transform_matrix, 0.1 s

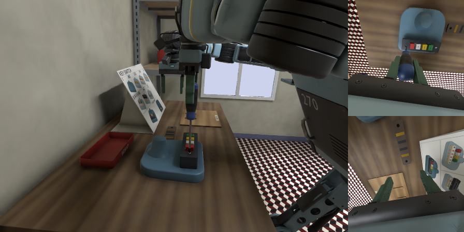R 575 -256 183, -1 0 -100, 100 0 -1, 66. L 490 95 238, -1 0 -100, -15 -99 0, 29. Base. Camera 487 644 364, 8 -95 -31, -100 -9 2
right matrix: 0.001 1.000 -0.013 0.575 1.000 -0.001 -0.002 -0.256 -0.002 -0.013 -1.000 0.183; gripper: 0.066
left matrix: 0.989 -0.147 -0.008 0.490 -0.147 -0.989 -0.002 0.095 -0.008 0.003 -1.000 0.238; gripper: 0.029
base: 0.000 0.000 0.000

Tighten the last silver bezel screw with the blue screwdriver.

right matrix: 0.001 1.000 -0.012 0.574 1.000 -0.001 -0.002 -0.256 -0.002 -0.012 -1.000 0.183
left matrix: 0.987 0.162 -0.007 0.490 0.162 -0.987 -0.004 0.095 -0.007 0.003 -1.000 0.242; gripper: 0.000
